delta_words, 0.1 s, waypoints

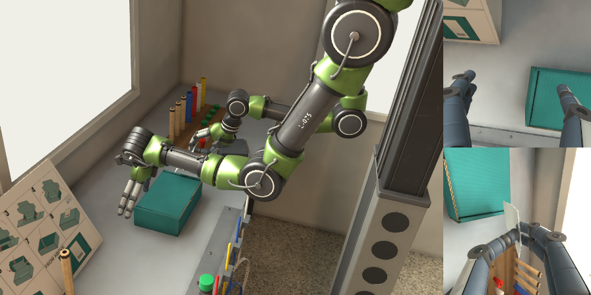R -29 734 1228, -77 62 14, -61 -79 8, 0, tips 0 -4 144, 12 7 146, -12 7 146. L -187 785 992, -19 98 -4, 26 9 96, 126, tips 0 74 146, 12 -72 147, -12 -73 147. Base. Camera 920, 4 51 86, 100 -9 0

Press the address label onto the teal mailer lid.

R left 58 down 20 near 105 cw 7 tipleft 4t500522486i500482491m500479489 L right 0t500500500i500500500m500500500 B500501500
